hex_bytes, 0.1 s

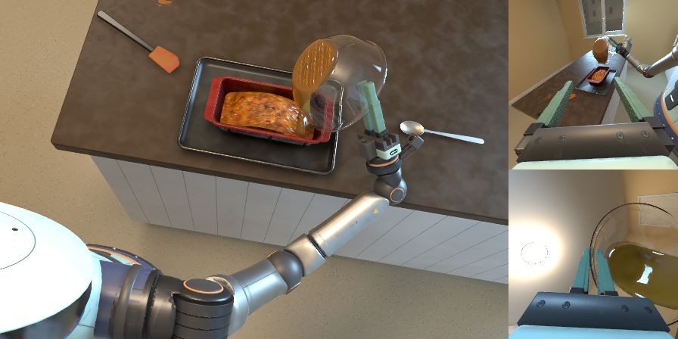R 260 800 482, -35 -68 64, -39 73 56, 10. L -420 761 427, 94 16 29, 29 3 -96, 80. Camera 1995, 6 93 36, 100 -6 0

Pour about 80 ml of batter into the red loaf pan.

8177FD7E781F812816FFF800800800800800800000
